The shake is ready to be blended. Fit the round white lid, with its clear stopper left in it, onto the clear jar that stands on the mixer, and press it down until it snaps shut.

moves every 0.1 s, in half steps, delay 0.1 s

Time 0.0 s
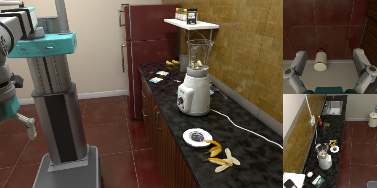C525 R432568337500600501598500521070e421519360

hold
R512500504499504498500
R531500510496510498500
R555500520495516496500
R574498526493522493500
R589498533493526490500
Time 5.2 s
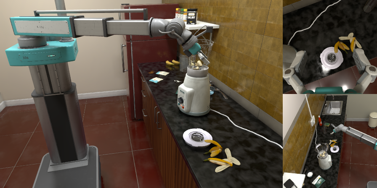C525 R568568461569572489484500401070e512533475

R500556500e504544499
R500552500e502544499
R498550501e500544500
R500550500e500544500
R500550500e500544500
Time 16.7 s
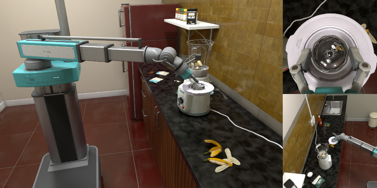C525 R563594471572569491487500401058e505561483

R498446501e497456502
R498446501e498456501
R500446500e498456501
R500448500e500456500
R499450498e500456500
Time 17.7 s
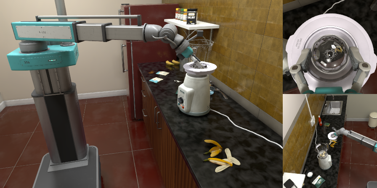C525 R563568471572569491487500401058e505534483

R500448500e498456501
R498448501e498456501
R498448501e498456501
R500450500e501456502
R500456500e503456501
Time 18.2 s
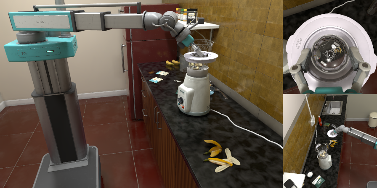C525 R563555471572569491487500401058e505522483

R500462500e504458499
R500470500e503470501
R500480500e501482502
R500488500e498490501
hold
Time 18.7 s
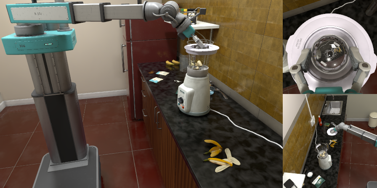C525 R563548471571570491487500401058e506514483

hold
hold
R507500517500498500500
R515500539500496500500
R523500562498492501500
R529500577500490500500
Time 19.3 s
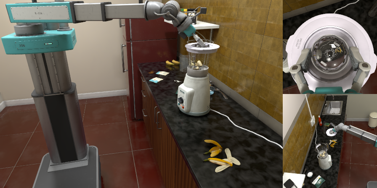C525 R566548476571570492489500401058e507514486

R531500588500488500500
R532500595500486500500
R529500599500486500500
R526500601500488500500
R522500599500488500500
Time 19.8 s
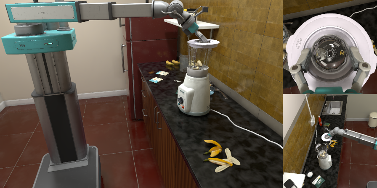C525 R574548502571571500501499400058e514514504

R522500599500486500500
R521500600502486499500
R517500598502488499500
R512500584501490502500
R509498569501490502500
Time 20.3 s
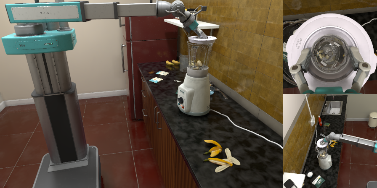C525 R579549529570571508512500401058e520514524

R507498549500492500500
R503500532
R501500516500498500500
hold
R499500498
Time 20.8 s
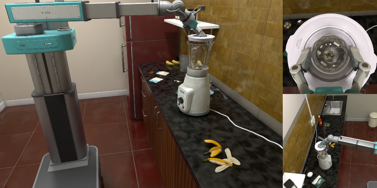C525 R580549539569571511517499401058e522514533

hold
hold
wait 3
R500502500
R500504500
R500506500
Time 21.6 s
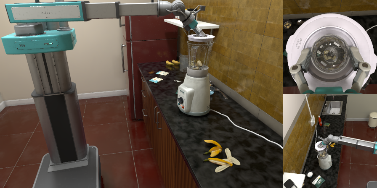C525 R580549538569571512517500401058e522514533

R500508500
R500508500
R500508500
R500508500
R497508499
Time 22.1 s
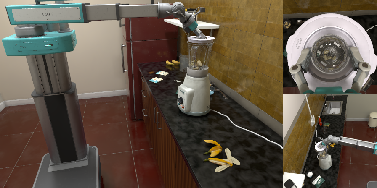C525 R581551538569571512517500401058e522517533

R497508499
R500508500
R500508500
R500508500
R500506500
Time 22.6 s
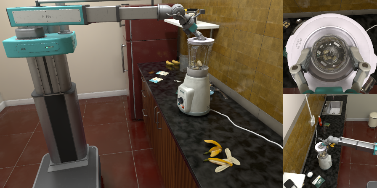C525 R580554538569571512517500401058e522519533

R500504500
R500504500
hold
hold
hold
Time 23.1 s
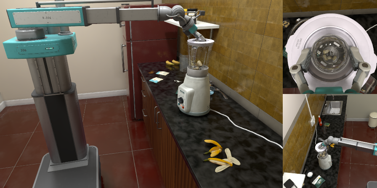C525 R580555538569571512517500401058e522520533

R500500500500500500512
hold
hold
hold
hold
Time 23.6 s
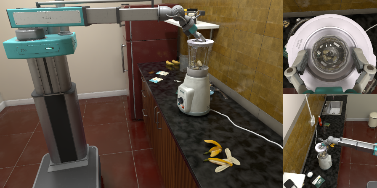C525 R580555538569571512517500401070e522520533

hold
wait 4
R500504500
R500506500
R500508500
R500508500
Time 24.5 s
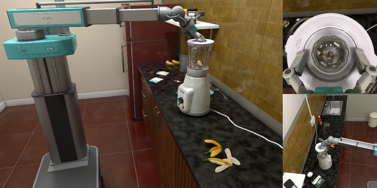C525 R580556538569571512517500401070e522521533

R499508498
R500508500
R502502499500500500500
hold
hold
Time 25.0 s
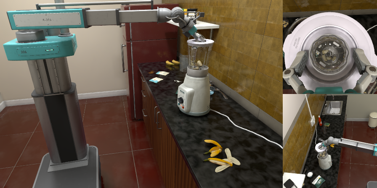C525 R580557538570570511517498401070e522522533

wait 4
R501502502
R501506502
R501508502
R501512502
R503514501
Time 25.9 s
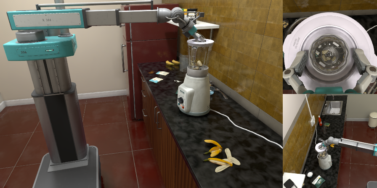C525 R580557538571570511517498401070e522523533

R504502499501500502500e500498500
hold
hold
hold
hold
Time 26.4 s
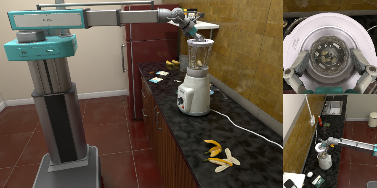C525 R581557538571570511517497402069e522523533

hold
R500488500e500490500
R500472500e500474500
R500462500e500464500
R500464500e500466500
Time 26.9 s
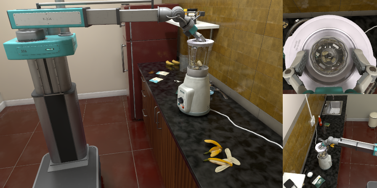C525 R581555538571570511517498402070e522520533

R500478500e500480500
hold
hold
hold
hold
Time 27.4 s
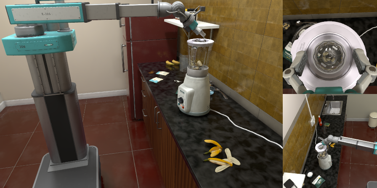C525 R581550538571570511517498401070e522515533

R478500500
R457500501
R431498502
R415500503
R403500504
R400500503
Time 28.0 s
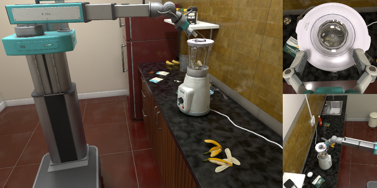C525 R567550539571570511517498401070e508515534

R412500503
R427500504
R449502504
R467502501
R484500499
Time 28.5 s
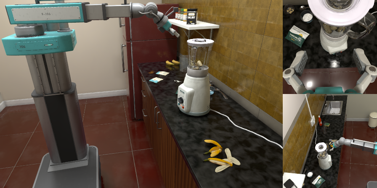C525 R546550540571570511517498401070e486515535

hold
R500500500
hold
hold
hold
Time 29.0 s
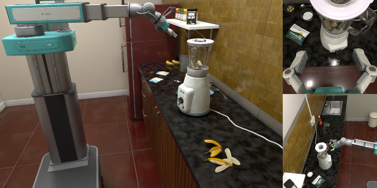C525 R543550539571570511517498401070e484515535

hold
hold
hold
hold
hold
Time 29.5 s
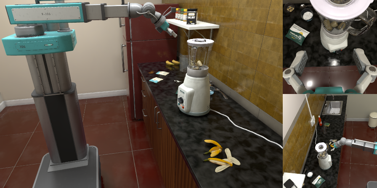C525 R543550539571570511517498401070e484515535

done
